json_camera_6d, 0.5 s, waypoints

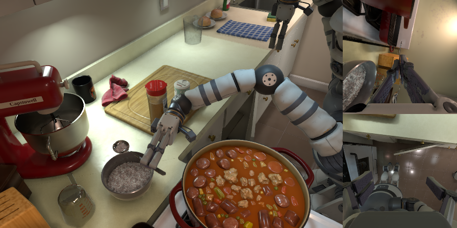R 414 -279 982, 5 76 64, 49 -58 65, 120. L -56 128 675, -38 69 -62, 7 -64 -76, 2. Camera 687, -5 -76 -64
{"right": {"position": [0.414, -0.279, 0.982], "rotation": [-0.868, -0.289, 0.403, 0.494, -0.578, 0.650], "gripper": 0.120}, "left": {"position": [-0.056, 0.128, 0.675], "rotation": [0.922, 0.337, -0.193, 0.075, -0.643, -0.762], "gripper": 0.002}}

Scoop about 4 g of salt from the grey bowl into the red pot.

{"right": {"position": [0.414, -0.279, 0.982], "rotation": [-0.868, -0.289, 0.403, 0.494, -0.578, 0.650], "gripper": 0.120}, "left": {"position": [-0.040, 0.140, 0.671], "rotation": [0.901, 0.044, -0.431, -0.270, -0.722, -0.637], "gripper": 0.000}}
